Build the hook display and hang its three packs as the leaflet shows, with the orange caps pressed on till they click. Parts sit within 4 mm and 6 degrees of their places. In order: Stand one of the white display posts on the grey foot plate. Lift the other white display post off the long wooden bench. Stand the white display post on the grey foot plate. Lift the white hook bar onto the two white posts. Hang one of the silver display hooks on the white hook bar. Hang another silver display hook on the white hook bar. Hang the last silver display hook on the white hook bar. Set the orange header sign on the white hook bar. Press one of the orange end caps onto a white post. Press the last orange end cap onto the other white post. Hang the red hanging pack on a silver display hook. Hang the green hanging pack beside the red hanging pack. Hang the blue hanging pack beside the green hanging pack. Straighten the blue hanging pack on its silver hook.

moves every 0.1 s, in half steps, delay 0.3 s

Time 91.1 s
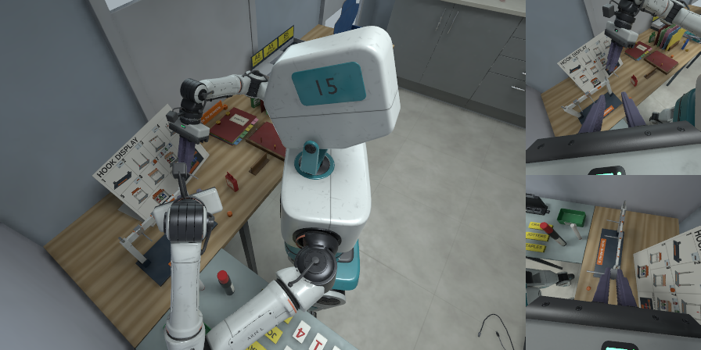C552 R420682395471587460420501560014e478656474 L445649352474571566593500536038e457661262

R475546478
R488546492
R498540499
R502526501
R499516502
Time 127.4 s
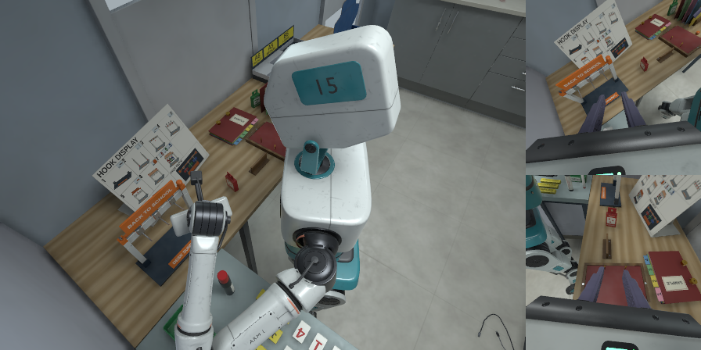C552 R511717499452573451429501571044e596659479 L444668351466579551589510544038e460663259

R560528567497496501500e467512528
R545534553e468514526
R527542534500498500500
R509550514
R495554497
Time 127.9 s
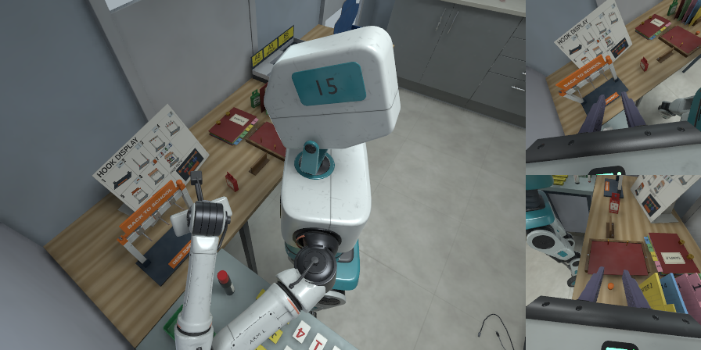C552 R528724518451570448427501569044e589663486 L444668351466579551589510544038e460663259

R489550490
R486542488
R489532490
R494520495
hold
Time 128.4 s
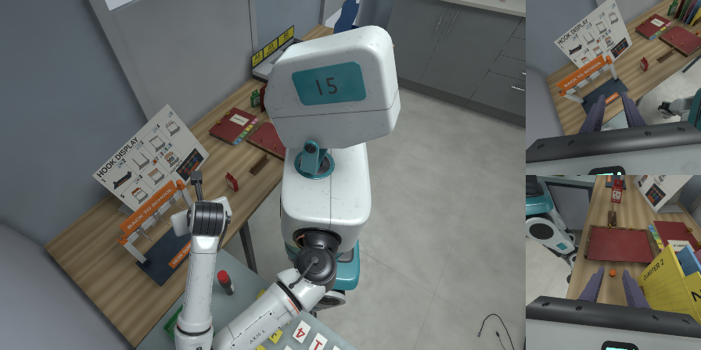C552 R529737520451570448427501568044e586667488 L444668351466579551589510544038e460663259

hold
R500500500
hold
hold
R497504496
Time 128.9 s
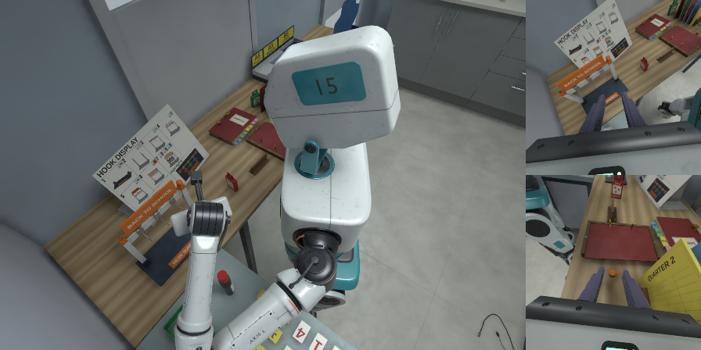C552 R528742518452570448427500568044e586669488 L444668351466579551589510544038e460663259

R494508495
R491516491
R489524487502500501500
R489526487
R490522488
R493514492
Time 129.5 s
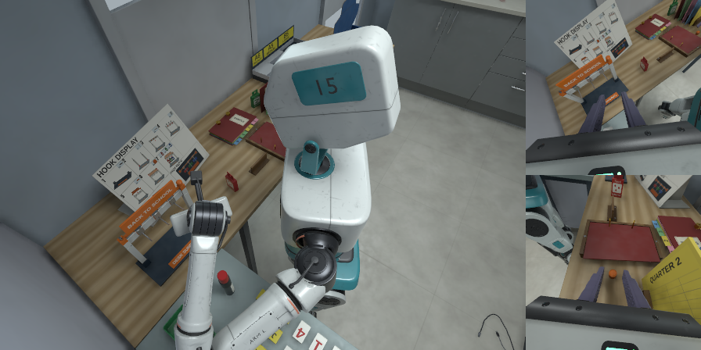C552 R526746516452570448427500568044e586670487 L444668351466579551589510544038e460663259

R496508495
hold
hold
R501498503500500500460
R502500501500500500460
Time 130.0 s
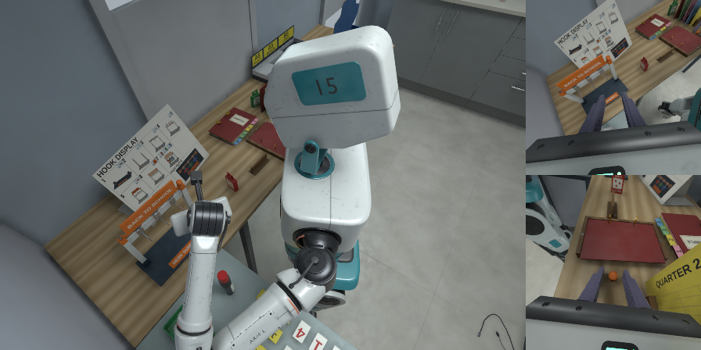C552 R524749514451571448427500568044e586671487 L444668351466579551589510544038e460663259

R500500500500500500460
hold
R500500500500500500467
R500500500
hold
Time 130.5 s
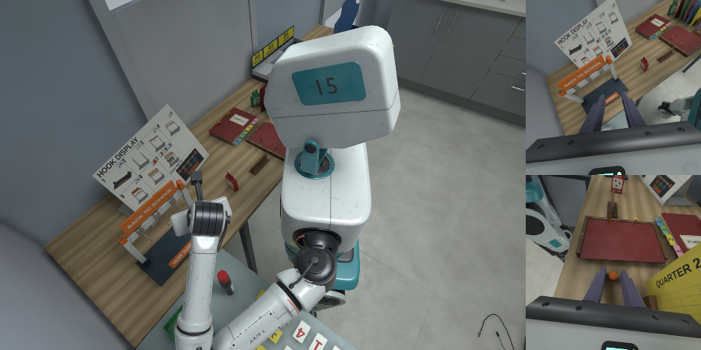C552 R524749514451571448427500568020e586671487 L444668351466579551589510544038e460663259

hold
R500494500
R500484500
R500470500
R500458500
R498448499e515486488
R498442499
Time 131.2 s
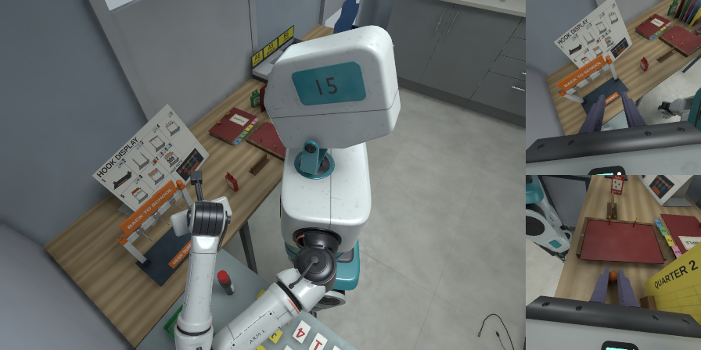C552 R524746515451571449427500568020e587669487 L444668351466579551589510544038e460663259

R500440500
R499440497
R495438493
R488438485
R476436472
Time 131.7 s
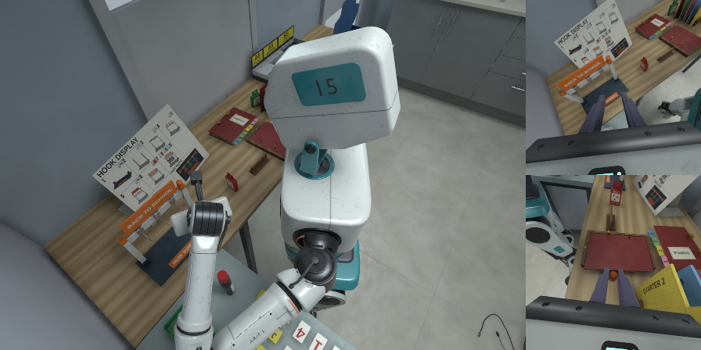C552 R524731515451571449427500569020e591664484 L444668351466579551589510544038e459663259

R465434459e514486487
R456432450e515490485
R451432443
R447432441499498502500
R447432441
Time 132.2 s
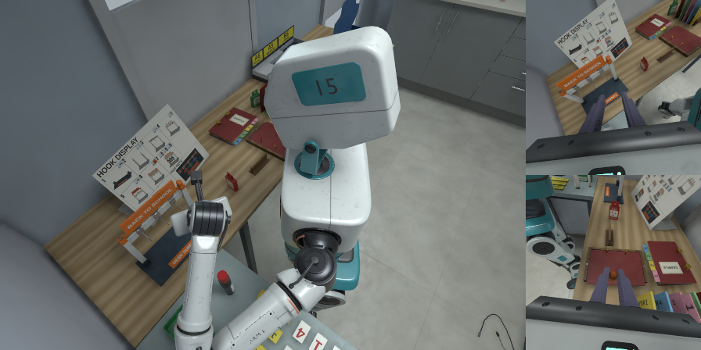C552 R518713507452571449427500568020e595659480 L444668351466579551589510544038e460663259

R447430441497498501500
R448430439
R448432439499498502500
R449432442
R447434441497498501500
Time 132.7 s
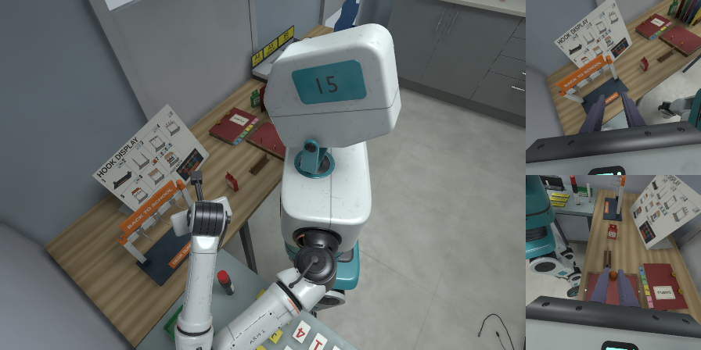C552 R505696492452571448426500568020e595655480 L444668351466579551589510544038e460663259

R446440438e467496528
R442452434499498502500
R439466430
R437482427
R433494425
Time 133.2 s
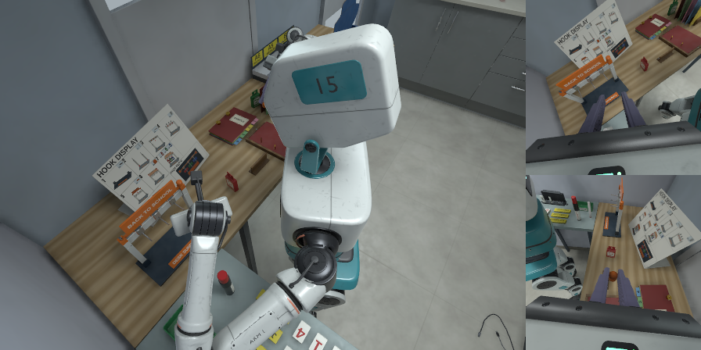C552 R489676473454571447425500566020e586651487 L444668351466579551589510544038e460663259

R430498423499498502500
R431500421
R431502421
R432500422497498501500
R431500424
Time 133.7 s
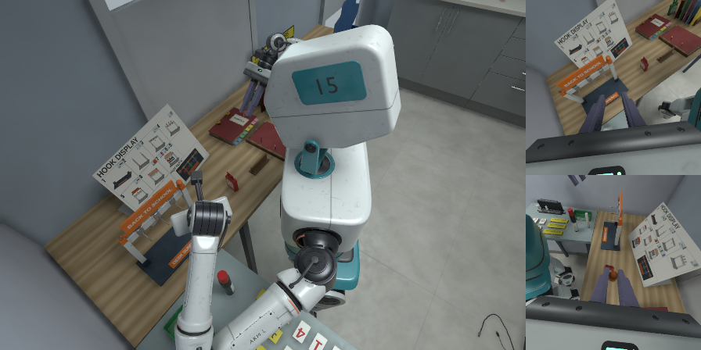C552 R472672454454571447424500565020e573650495 L444668351466579551589510544038e460663259

R430500423
R431500421
R431500421e362530484
R431500421500498500500
R431500419
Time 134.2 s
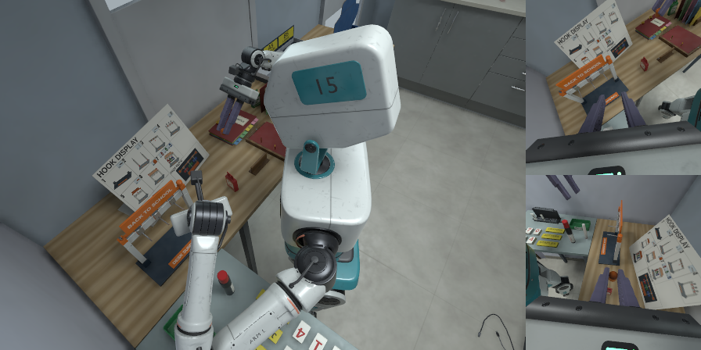C552 R451673430455571446423501564020e531663503 L444668351466579550589510544038e460663259

R431500421
R432500422501500503500
R432500422
R431500421499498502500
R431500421
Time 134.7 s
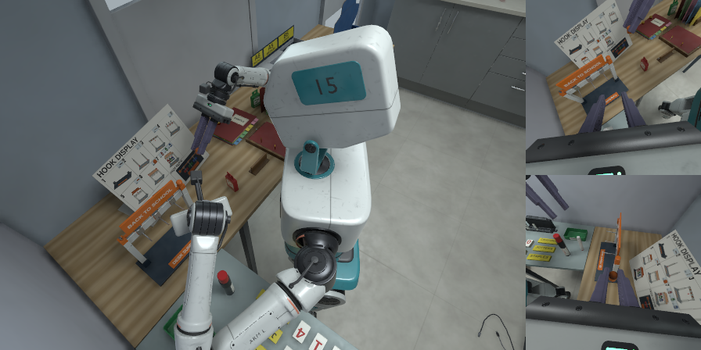C552 R432673408456571445423501563020e498665492 L444668351466579550589510544038e460663259

R432500422
R432502422499500502500
R430502423
R430502423499498502500
R430500423
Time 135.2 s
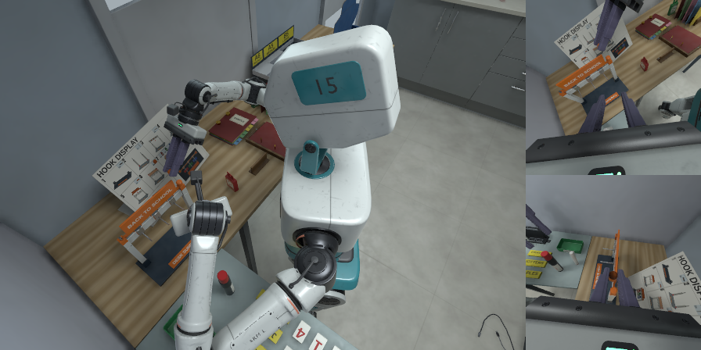C552 R413673385457571445422500562020e477663473 L444668351466579550589510544038e460663259

R430500423
R431500424499500502500
R430500426
R432502427499500502500
R442510438
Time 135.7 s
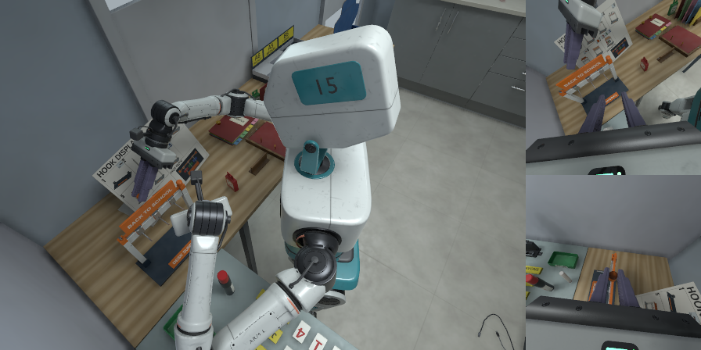C552 R394673363458571444421501561020e465658449 L444668351466579550589510544038e460663259

R454516454499500502500
R471526474
R483534489499500502500
R491542500
R499544502
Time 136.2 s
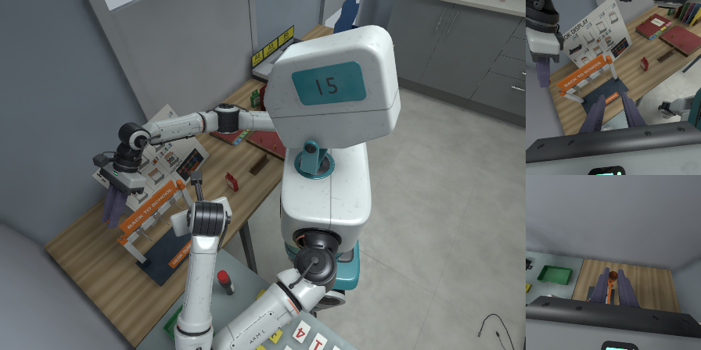C552 R379676345458571444420501560020e461655427 L444668351466579551589510544038e460663259

R501538503
R499532502
R500524500
R500514500
R500506500
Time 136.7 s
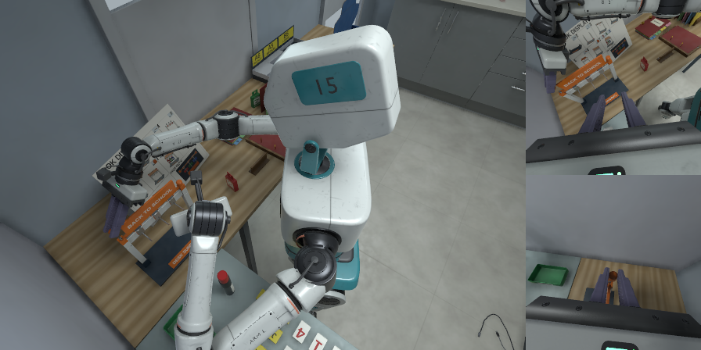C552 R377686345457571444420500560020e461661429 L444668351466579551589510544038e460663259

hold
hold
hold
R503502499
R505504498
R507504499
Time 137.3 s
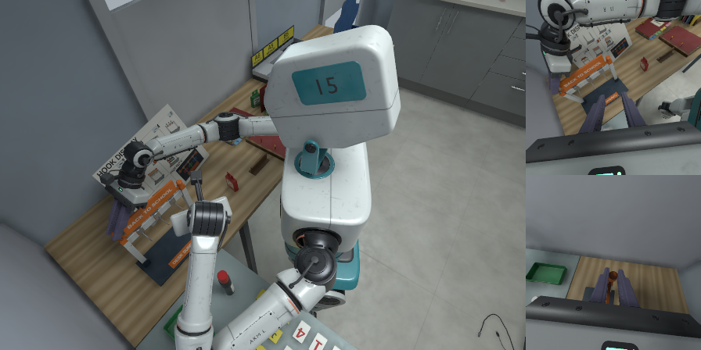C552 R377689345458571444420500560020e461662429 L444668351466579551589510544038e460663259

R505504498
R503506499
R500510500
R500510500501500503500
R500510500
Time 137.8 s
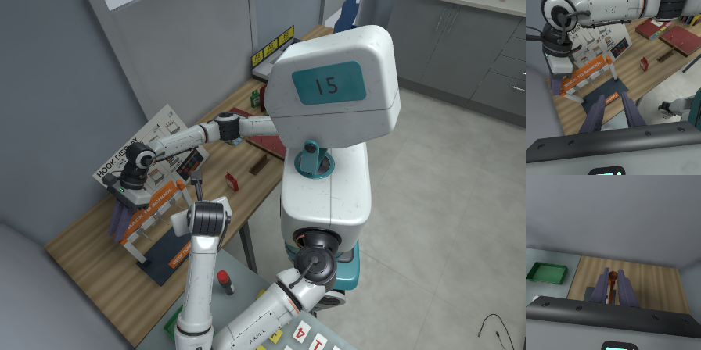C552 R379690344458571444420500560020e461663430 L444668351466579551589510544038e460663259

R500508500500500500500
R500510500
R500510500
R500510500
R500514500
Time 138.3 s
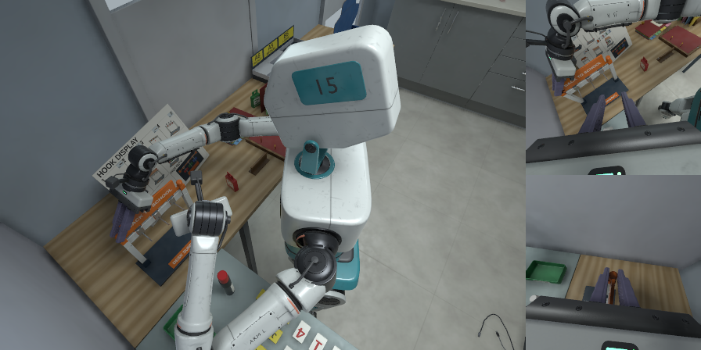C552 R379693344457571444420499560020e462665431 L444668351466579551589510544038e460663259

R500516500
R499520502
R497524501
R497526501
R497530501
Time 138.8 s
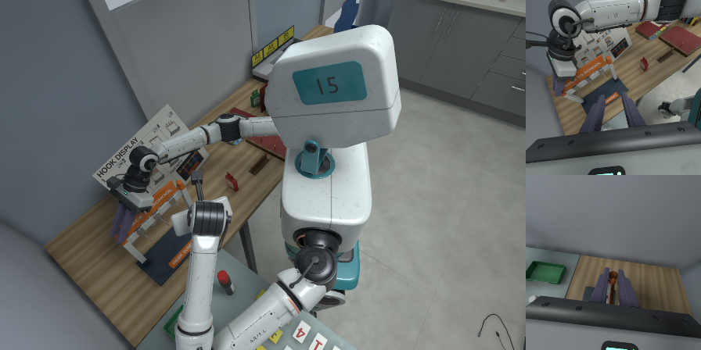C552 R379693344456570443420499560020e462666431 L445668351466579551589510544038e460663259

R497534501
R496536503
hold
hold
hold
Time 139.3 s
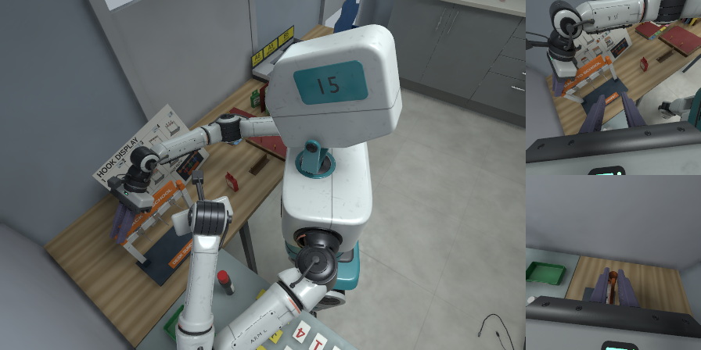C552 R379693344456569442420499560020e462666432 L445668351466579551589510544038e460663259

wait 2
R501526503
R501518503
R501510503
R501502503
R502496501
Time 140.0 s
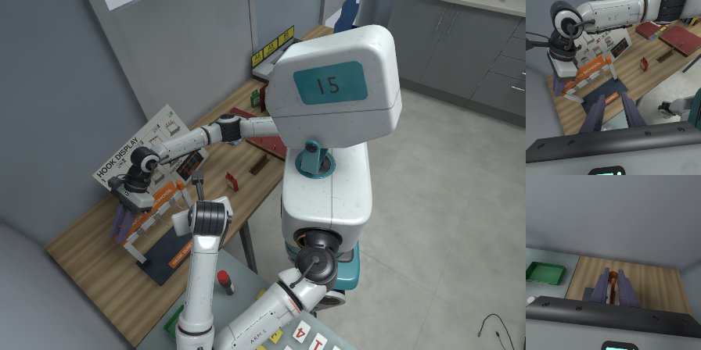C552 R379693344456569443420499560020e462666432 L445668351466579551589510544038e460663259

R502492501
hold
hold
hold
R500496500
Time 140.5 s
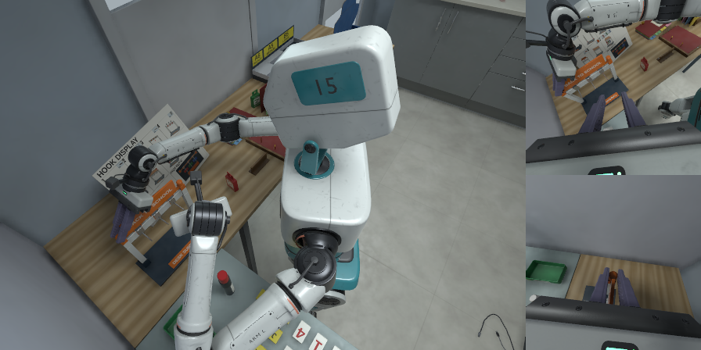C552 R379693344457571444420500560020e462665431 L444668351466579551589510544038e460663259

hold
R500502500
R500506500500500500520
hold
hold
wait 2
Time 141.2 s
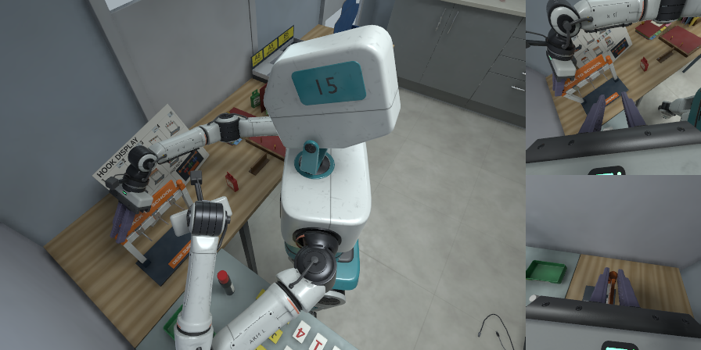C552 R379693344457571444420500560020e462665431 L444668351466579551589510544038e460663259

R502502501
hold
R500502500
hold
hold
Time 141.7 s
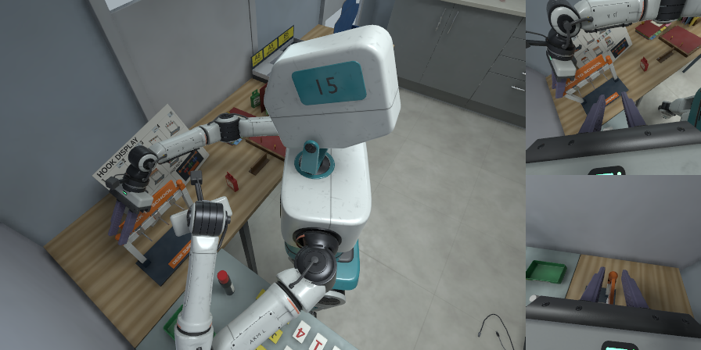C552 R379693344457571444420500560040e462665431 L444668351466579551589510544038e460663259

R501494503 L500500500500500500540
R504488505
R510476512
R511466517
R514458521 L500506509500504500500
R518452523 L502512519498508499500
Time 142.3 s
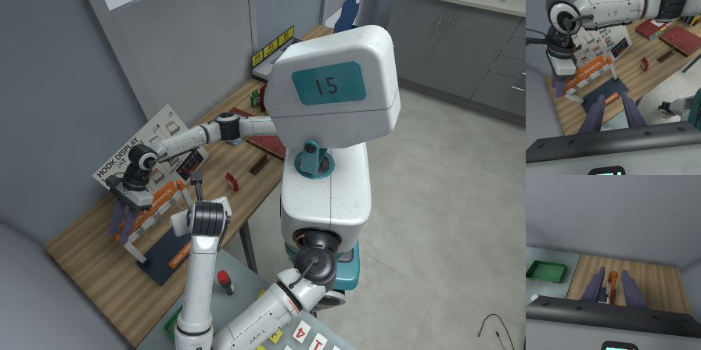C552 R380690345457571444420500560040e462664433 L444668351466579551589510544061e460663259

R518450525 L503522538498516499500
R517448527 L505532555497524501500
R515450537501502498500 L506542566496530498500
R514452552503502499500 L505548573495534497500
R512462567504502500500 L506550575495536497500
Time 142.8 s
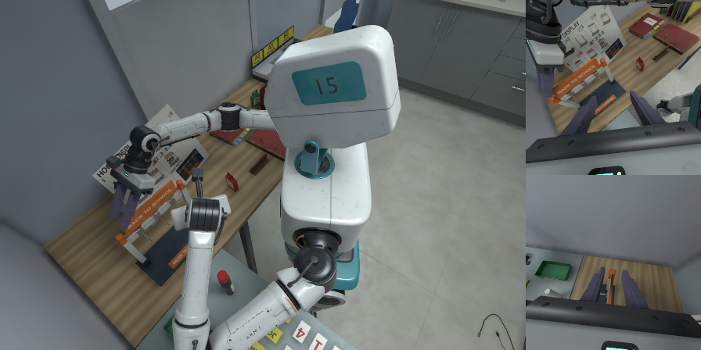C552 R385677352457571444420499561040e462658439 L445673359473580553594510533078e456666265

R511474582507504499500 L508548576496536498500
R513488592507504499500 L508548576496534498500
R512496599507504499500 L508548576496534498500
R513502601509504500500 L506550575496536498500
R514502600509504500500 L506548575498536499500
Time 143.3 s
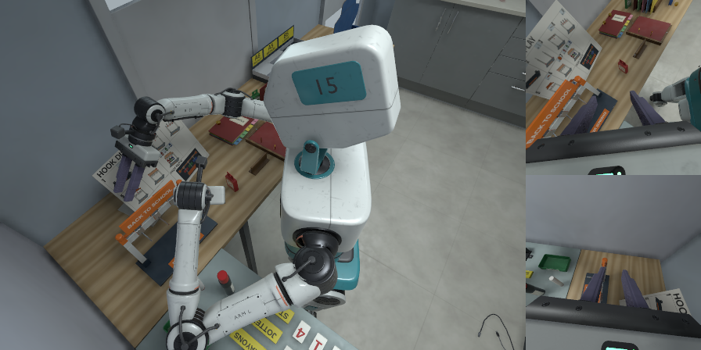C552 R388668372455573449423497563040e466654453 L447687380494583555600508499078e449673281

R512502599508504497500 L507548573496534498500
R511502600508504497500 L507548573496534498500
R511502600507504499500 L505548573496534498500
R513502601507504499500 L506548571496534498500
R513502601508504497500 L506548571496534498500
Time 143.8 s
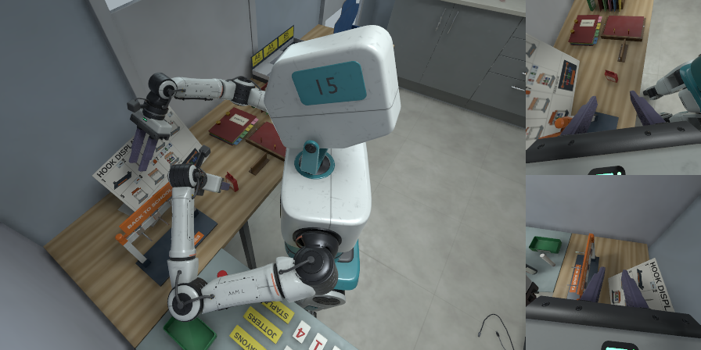C552 R391668400453577457425492566040e474654469 L448701401514586550593505464078e446678301

R512502599508504497500 L506548571496534498500
R510502589507504499500 L504548565498530499500
R510500575506504501500 L505548555498526499500
R508500554504504500500 L507548539500518500500
R504500531503502499500 L506542528500510500500
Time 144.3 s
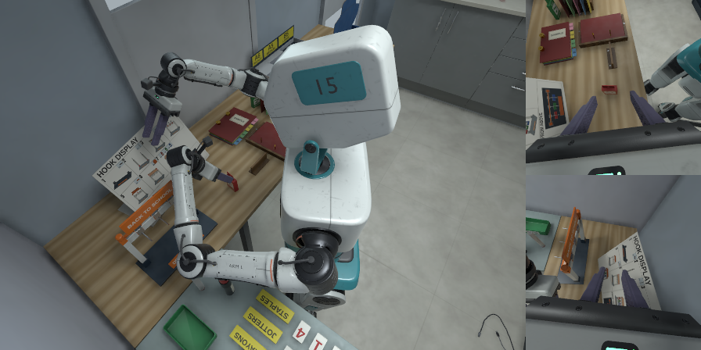C552 R395669428452580464428488568040e484655481 L450715421532587539577501436078e448679325

R501500512503500499500 L504530513
L502518505
L500508500
L500502500
hold
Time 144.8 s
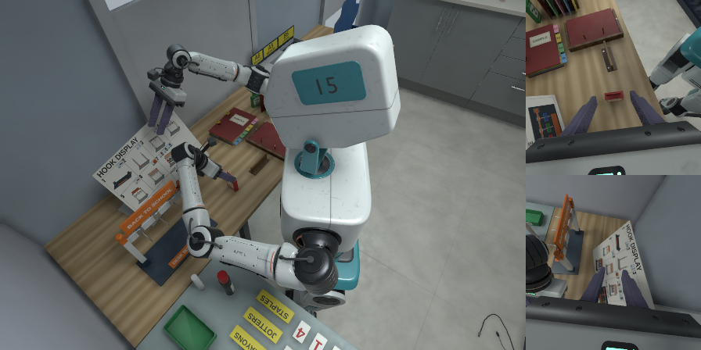C552 R396669436452581466429486569040e487655483 L452725427536587534570499428078e451681334

hold
R500500500 L502504501
L503510504
L506520505
L511530510500502500500
L512536511
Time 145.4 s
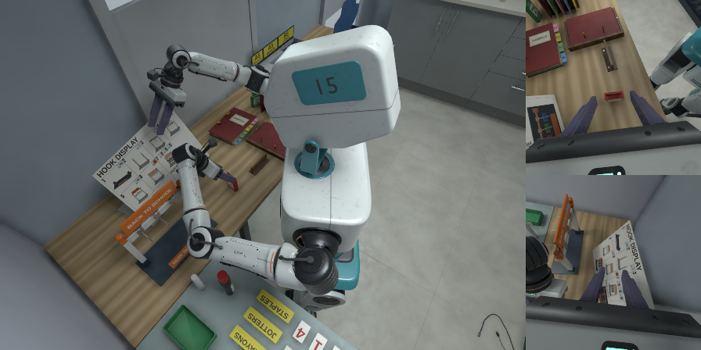C552 R396669436452581466429486569040e487655483 L452726428536587535570500429078e451681334

L512538511
L511538510
L509532509
L507524508
L506518505
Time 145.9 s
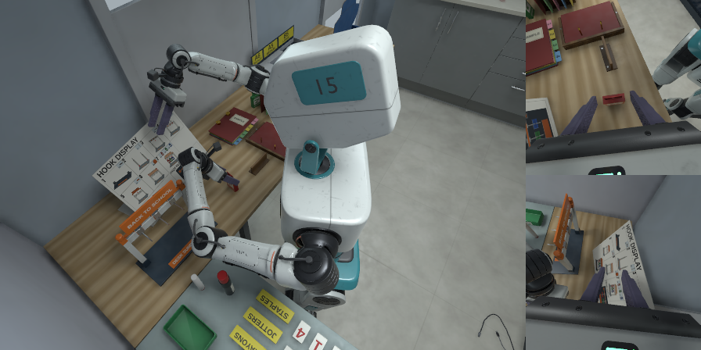C552 R396669436452581466429486569040e487655483 L455735430536587534569499428078e454686336

L503512504
L502508501
hold
L500500500
hold
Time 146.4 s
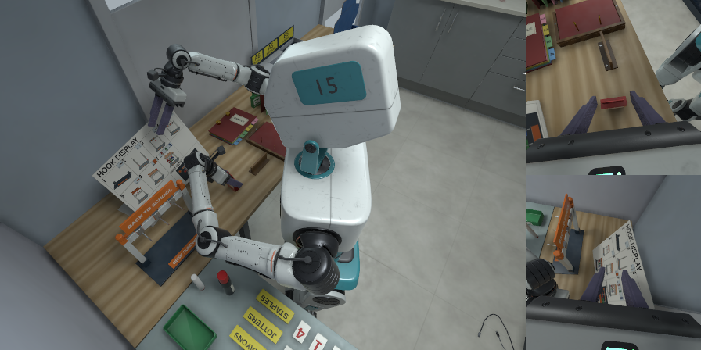C552 R396669436452581466429486569040e487655483 L457740432536587534569500428078e455688337

L500500500502500501473
L500500500
hold
hold
hold
hold
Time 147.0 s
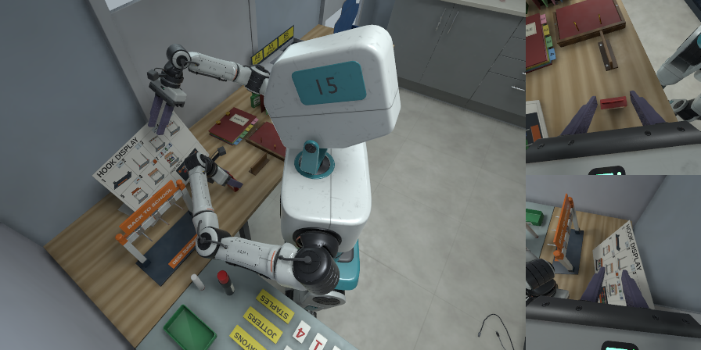C552 R396669436452581466429486569040e487655483 L457741432536587535570501428074e455688337

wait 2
L500494500
L500484500
L500470500
L499458497498498499500
L498450490498494499500e491488491
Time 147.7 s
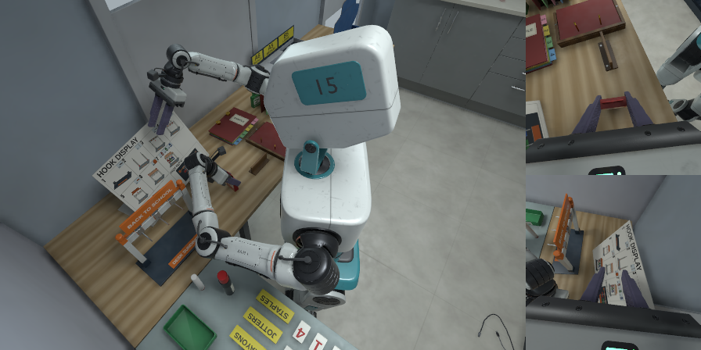C552 R396669436452581466429486569040e487655483 L457739432536587535569501428053e454687337

L496448478498490499500
R500500500 L493450462497480501500
L493452449496474500500
L492458437495470497500
L489462434495466497500
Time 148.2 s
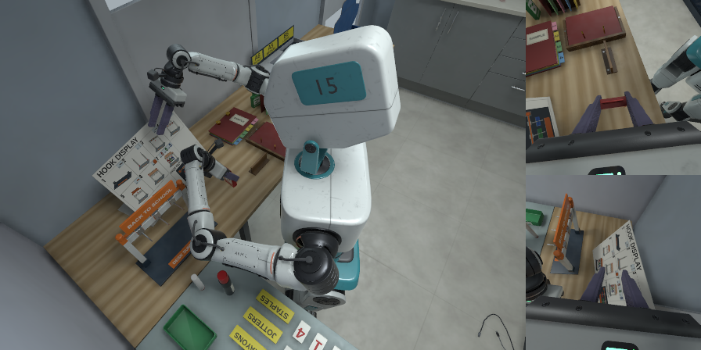C552 R396669436452581466429486569040e487655483 L456726427532587537576500435053e451684331

L484468431494464499500
L481472427494464499500
L477478427496466498500
L472482427496466498500
L471486426496464498500
